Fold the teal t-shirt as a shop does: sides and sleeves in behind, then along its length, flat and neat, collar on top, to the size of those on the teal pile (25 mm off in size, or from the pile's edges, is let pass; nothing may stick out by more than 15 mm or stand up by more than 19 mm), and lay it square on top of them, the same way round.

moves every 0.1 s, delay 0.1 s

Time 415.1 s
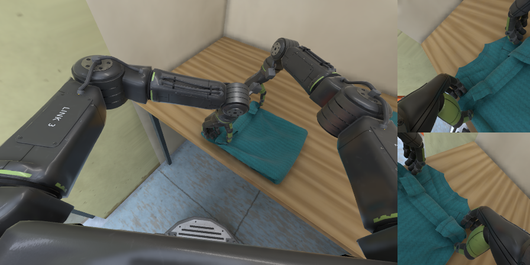C555 R560626376527594478418534546049t515514624i521579625m504579625r487577622l472580610e577565304 L522626333527594478560466427049t515486624i521422625m504422625r487425622l472420610e450558321 E506554

Ri500499500r500502500
Rt500500501
Rt500501500
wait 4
R499498499500500501500 L498498499
hold
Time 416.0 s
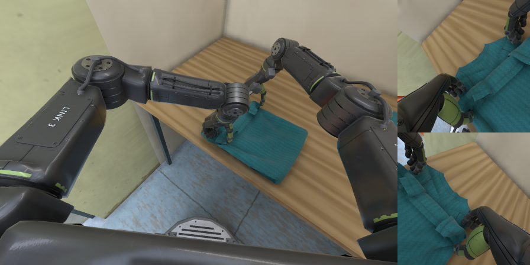C555 R560626376526594478418534546049t515515624i521579625m504579625r487579622l472581609e577565304 L521626333527594478560466427050t515486624i521421625m504421625r487421621l473419609e449558321 E506554

R499497499 L498497500
R499495499 L498496500
R499494499501501501500 L498495499501500501500
R499494498501501502500 L499494498502500502500
R500494498502500503500 L500493498503500503500
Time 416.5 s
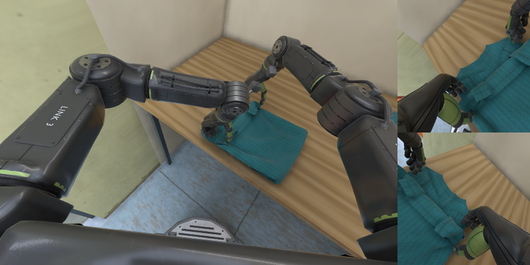C555 R559625376525595479418532547049t515515624i521579625m504579625r487579622l472581609e578565304 L521624333525594479560467427050t515486624i521421625m504421625r487421621l473419609e450556321 E506554

R501493498504500504500 L500493499504500505500
R501493497505500505500 L501493499504500505500e511491500
R500492497504500505500 L501492498504500505500
R500492497504500505500 L501492498504500505500
R500492497504500505500 L501492498504500505500
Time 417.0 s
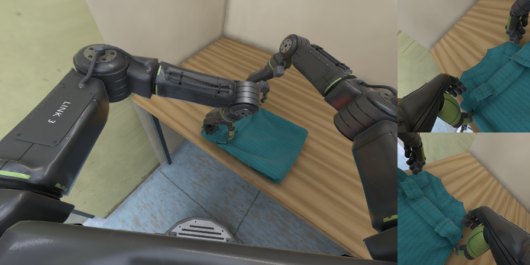C555 R559621376516598486415521549049t515515624i521579625m504579625r487579622l472581609e587566300 L521620333517598486563478425050t515486624i521421625m504421625r487421621l473419609e455552320 E506554

R500493496503500505500 L501493499504500504500
R499493497503500504500 L501494498503500503500
R500495498 L501496498502500503500
R499497498501500501500e503497499 L500497499
L499498499
